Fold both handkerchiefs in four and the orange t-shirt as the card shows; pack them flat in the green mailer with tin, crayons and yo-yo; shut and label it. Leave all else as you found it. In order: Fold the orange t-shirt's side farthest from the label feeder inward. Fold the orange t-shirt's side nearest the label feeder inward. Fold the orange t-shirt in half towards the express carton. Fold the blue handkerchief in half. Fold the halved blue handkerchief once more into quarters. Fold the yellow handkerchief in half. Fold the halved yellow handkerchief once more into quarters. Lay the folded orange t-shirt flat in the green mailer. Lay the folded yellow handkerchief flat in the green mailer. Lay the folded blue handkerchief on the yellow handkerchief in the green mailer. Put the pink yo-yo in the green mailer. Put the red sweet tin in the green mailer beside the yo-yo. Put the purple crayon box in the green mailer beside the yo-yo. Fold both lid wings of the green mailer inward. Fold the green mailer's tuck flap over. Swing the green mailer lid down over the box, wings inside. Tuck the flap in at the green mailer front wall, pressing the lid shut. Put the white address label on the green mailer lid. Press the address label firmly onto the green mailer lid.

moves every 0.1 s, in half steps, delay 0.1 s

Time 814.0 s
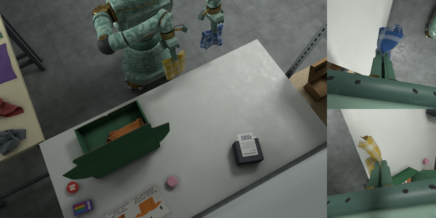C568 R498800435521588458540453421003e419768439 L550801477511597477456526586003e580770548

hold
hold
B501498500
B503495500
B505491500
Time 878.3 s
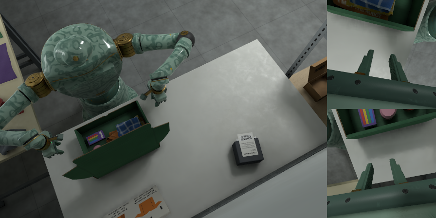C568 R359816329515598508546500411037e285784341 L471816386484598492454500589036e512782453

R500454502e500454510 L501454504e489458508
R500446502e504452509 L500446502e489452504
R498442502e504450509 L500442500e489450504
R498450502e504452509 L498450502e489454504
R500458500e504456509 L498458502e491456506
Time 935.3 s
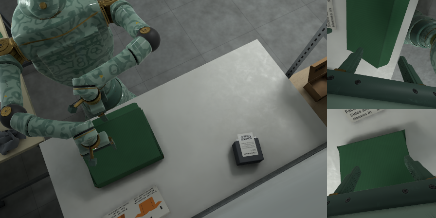C568 R421776312505599491409500459099e350728337 L421761353501600497459503591079e473711404

hold
R500502500
R500508500e500512498 L500506500e502504500
R500522500e501522494 L500520500e502512500
R500536500e498532490 L500536500e504524497
R500546498e498540488 L502546498e505534495
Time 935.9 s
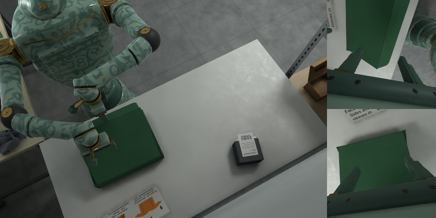C568 R422778312505599491409500458099e350731336 L421763353501600497459503591079e474713404

R500552498e498542488 L502550498e507538493
R500544502502500500500e498536490 L498542502e505536495
R500536502e500534490 L498536502e505530495
R498532500e498532490 L500534502e505530495
R498530500e498526490 L500530500e505526495
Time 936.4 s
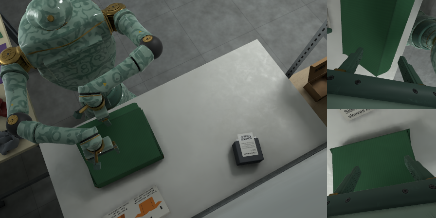C568 R422791312505600492409501459099e349741333 L421776352501600497459503591079e475722402

R500530502e498526490 L498530500e503526495
R500534502e500530488 L498534502e505530493
R500536500e497532486 L500538502e507532493
R500538500e497534486 L500540500e507534493
R498536502e497532486 L498536500e507532493
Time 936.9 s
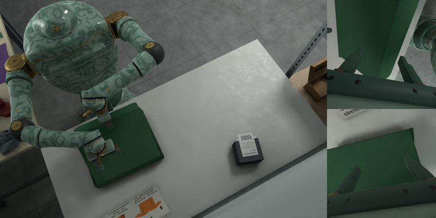C568 R422801312505600492409501459099e349750330 L421786352501600497459503591079e477731400

R498534502e497528486 L498532502e505530493
R498524502498500500500e497522486 L499524504e505524495
R498512502e499510492 L499514504e502512498
R498500502e498498498 L498502502
hold
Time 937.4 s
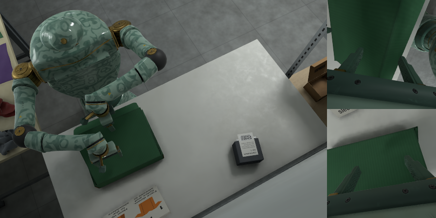C568 R422809312504599491409500459099e348756326 L421794353501600497459503591079e478737399

hold
hold
hold
R513506492 L499506504
R525514481 L497514507
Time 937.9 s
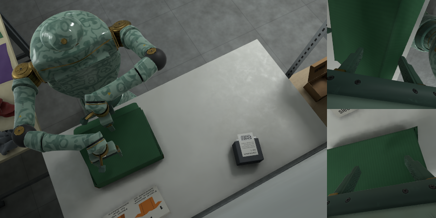C568 R422808312505599491409500459099e348756327 L421793353501600497459503591079e478737399

R535526471 L501518504
R541534466 L500518502498500500500
R537544467 L499516504
R529550468 L497516505
R521556472 L497516505
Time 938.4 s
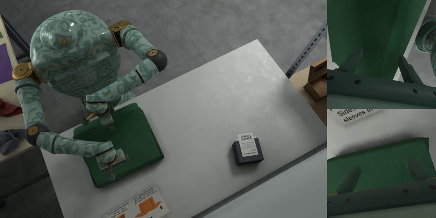C568 R431816304504600491409500459099e359762329 L421798354501600496459504591079e479739398

R514560477 L498516502
R507550484 L498512502500500498500
R502534491 L499508504
R502516498
hold
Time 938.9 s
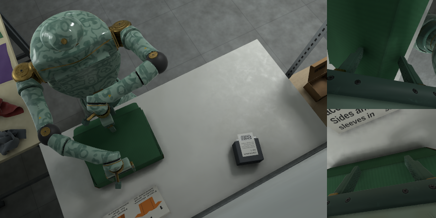C568 R434830299504600491409500459099e365771332 L420802354502600496459505591079e479741398

L500500500
hold
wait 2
R498498502
hold
hold
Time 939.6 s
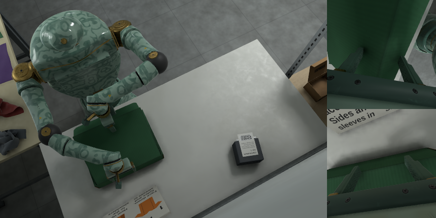C568 R434831299505599491409500459099e365771332 L420802354502600496459505591079e479741398

hold
R502514498
R503530493
R503540493 L500502500498500500500
R501540496 L502506498496500499500
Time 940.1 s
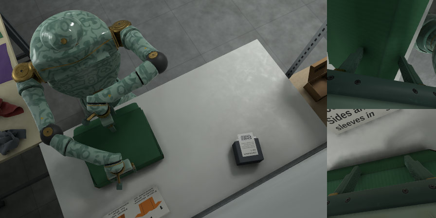C568 R435835298505599491409500459099e366773333 L420802354502600496459505591079e479741398

R499524504 L502508498496500499500
R498506509 L500508498496500499500
L500512500493500497500
L500516500491500496500
L502520498489500494500
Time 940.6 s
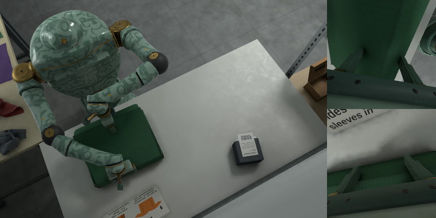C568 R434840298505599491409500459099e366776333 L420805354504599491459510591079e480743397

L502524498489500494500
L502526498491500496500
L502528498493500497500
L502528498493500497500
L502528500493500497500
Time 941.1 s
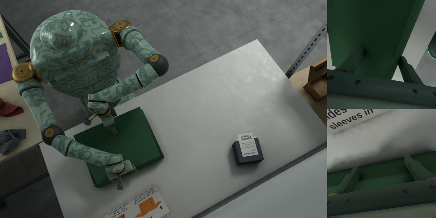C568 R434839298505599491409500459099e366776333 L421811353508598483460519589079e480745397

L502524500495500497500
R498500502 L500522500495500497500
L500518500495500497500
L500514502495500497500
hold
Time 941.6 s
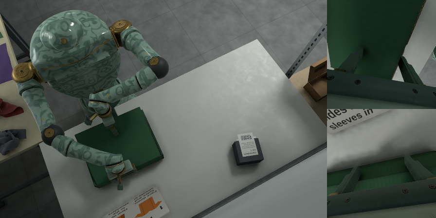C568 R434839298505599491409500459099e366776333 L421817353510597478460524588079e480748395

hold
hold
hold
L500508502496500499500
L498516502493500497500
L499518504491500496500
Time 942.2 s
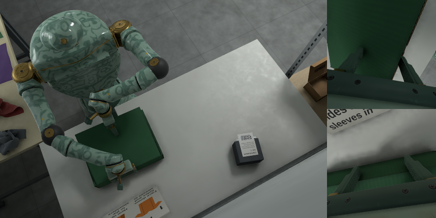C568 R434839298505599491409500459099e366776333 L420819354511596475460527588079e480749395

L499520504491500494500
L499520504491500494500
L499518504491500496500
L499516504493502497500
L499512504493502497500
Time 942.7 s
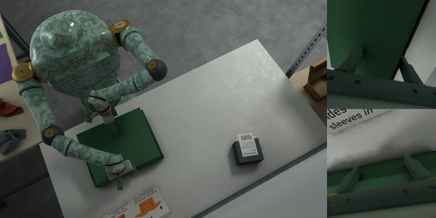C568 R434839298505599491409500459099e366776333 L420824355515593466462537585079e479750394

hold
L498502502
hold
hold
L499498504511500504505
L497498507520500509511
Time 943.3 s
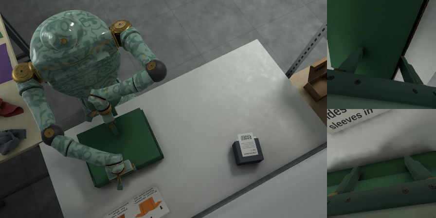C568 R434839298505599491409501459099e366776333 L420825355516592464462539584080e478751393

L496500509525500512500
L494500511526500511503
L494508511526500511500
L496514511522500510500
L496518509516500507500
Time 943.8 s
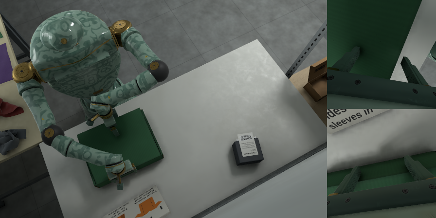C568 R434840298505599491409500459099e366777333 L419825357507599485460517590094e480753394

L497520507511500504500
L499520504
L499518504
L498516502
L498514502
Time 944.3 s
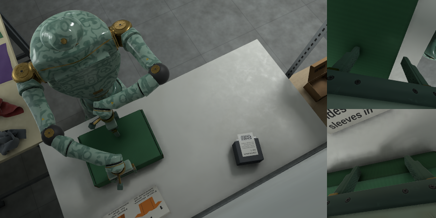C568 R434840298505599491409500459099e366777333 L418830358503600493459508591094e481758393

hold
hold
hold
L500506502
L500508502
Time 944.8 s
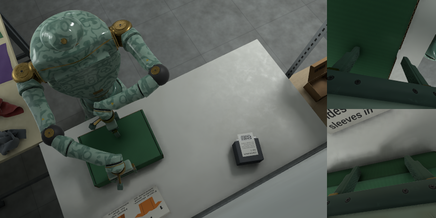C568 R434840298505599491409500459099e366777333 L418832358503600493459508591094e480759393

L500508502
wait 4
L500504502
hold
hold
R500474500 L500484502502500502496
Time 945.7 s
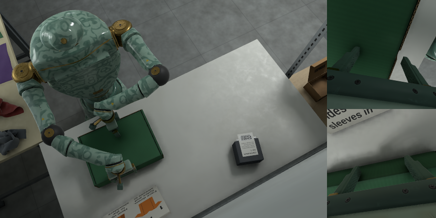C568 R434840298505599491409500459099e366777333 L418833358503600492460508591094e480760393

R498448500 L502462502502500502485
R494432501500496500500 L508436499498500498500
R490430502500492500495 L514422497493500497493
R482440501502482500500 L528428497486500492500
R474456501502474500495 L546444498479502488493
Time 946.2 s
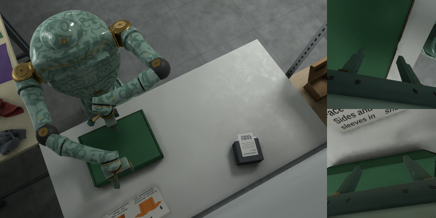C568 R433825298505599491411501454094e364770331 L421819358505599489460512591072e482751396

R464464503500468500500 L563454501475502484500
R456466506500466500495e441482480 L574458503473502485493
R450472505502466500500 L582466503473502485500
R446478506502468500495 L586478503475504484494e554510559
R450486505502468498500 L587490500475508486500
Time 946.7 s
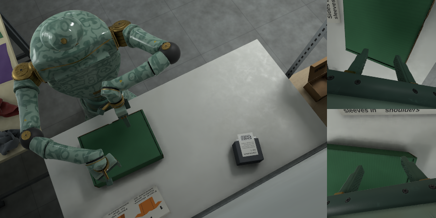C568 R421816299509599494429502430078e350765326 L441808358517592465465539585052e493743409

R452490503502470498497 L589498498474512491496
R452494503500468498500 L587502498477514494500
R452494503500468498496 L585504497479516496497
R452496503500468498500 L582508495481516497500
R454498502499470496497 L582510495481514497496
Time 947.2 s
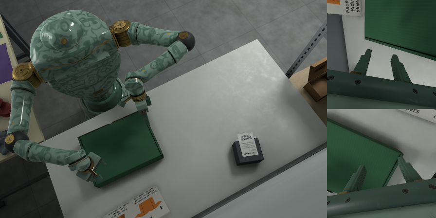C568 R408813300514599497454503411072e334767323 L465808357517581443479559578045e510756432

R452496503499470496500 L585510497479516496500
R450496503501468496497 L587512496479516496495
R450496503502468498500 L589512496479516498500
R449498501500470498496 L589512496477516498500
R449498501499468496500 L589512498475510496500
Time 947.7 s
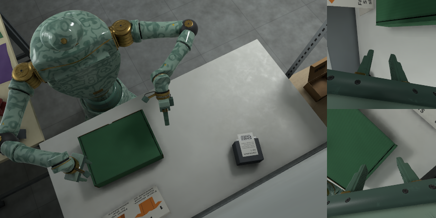C568 R395812300518598501482504402062e319770324 L489811355509568427491573567036e515768459

R445498502499468496496 L587514498475502494500
R443498500499468496500 L585518499475498496500
R443498500499468496497 L585520499473496497496
R445498500499468496500 L585522499473494497500
R445500502499470496497 L581522499473494497497
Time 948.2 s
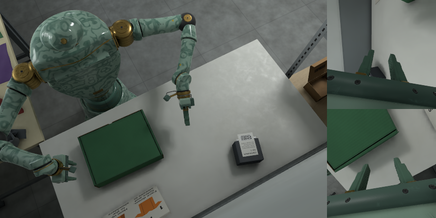C568 R380812300522597506513503401055e306773327 L513816354511548413495588548032e513773473

R451500501500474498500 L571520499477496496500
R457500500500478498500 L559518499481498497500
R461498499500478498500 L553516498481498497500
R465500500500482498500 L544514498485498497500
R474500501502486498500 L537514501489498498500
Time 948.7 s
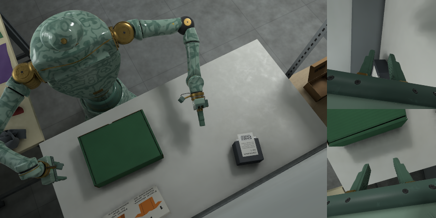C568 R367812300523597510536501407052e296775331 L530822354514530406496595530031e512781474

R484498501 L522506500492498499500
R494498501500498500500
L500498500
hold
hold
L500500500 B500506500
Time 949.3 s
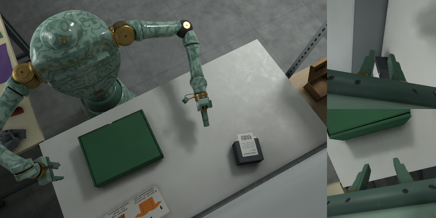C568 R365812300524596512541501409052e293775332 L535823354515526405496597525031e510788475

B500516500
B500528500
B500538500
B500546500
B500551500
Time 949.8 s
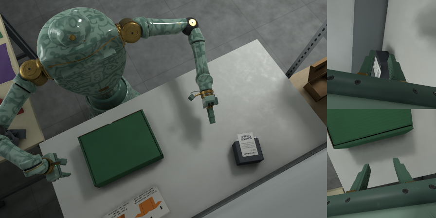C568 R374812305524596512541501409052e303775337 L545824359515526405496597526031e520788480

B500553500
B500552500
B500548500
B500541500
B500531500
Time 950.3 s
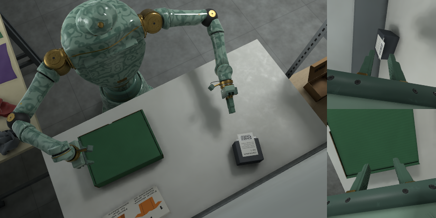C568 R400811318523596512541501409052e328775350 L570824372515526405495597525031e545788493

B500520500
B500509501
hold
hold
hold
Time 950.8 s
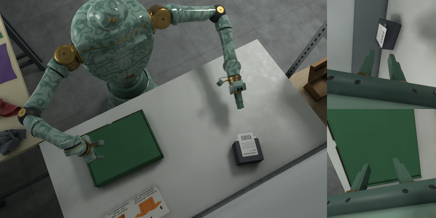C568 R408812323523596512541501409052e337775354 L579824377515526405496597525031e554788497

hold
L500508490496500499500
L502516475494502499497
L505524460489502498500
L507526450487502498500
